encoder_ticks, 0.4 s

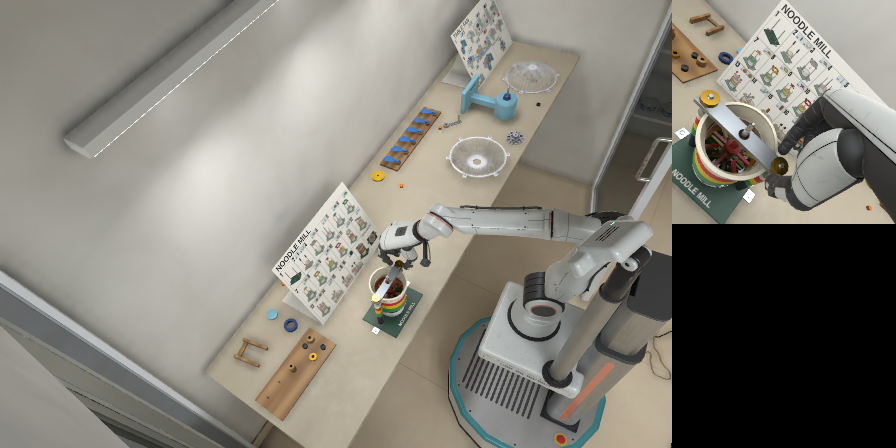R joints -15 -21 119 -20 53 -5, 499 125 198, -1 -1 -100, 99 16 -1, 18, tips 22 39 177, 23 94 178, 8 62 105, -14 58 94, -31 56 85. Torso joints 408. Base. Camera 88 814 1527, 41 -44 -80, -85 -50 -16
1875,1813,3405,1824,2647,1990,18,22,39,177,23,94,178,8,62,105,-14,58,94,-31,56,85,408,0,0,2048

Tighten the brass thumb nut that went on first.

1876,1812,3406,1826,2645,1993,10,22,45,177,24,91,178,7,62,105,-14,58,94,-30,56,84,408,0,0,2048
